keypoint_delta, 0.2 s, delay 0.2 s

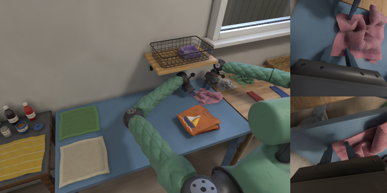R 473 916 1206, -35 93 -14, 37 0 -93, 40. L 358 914 1150, 54 81 23, 38 0 -92, 40. Base. Camera 1714, -1 64 77, 100 1 0

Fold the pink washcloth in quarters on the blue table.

R499503499498499505501499497 L502505501 B500500500
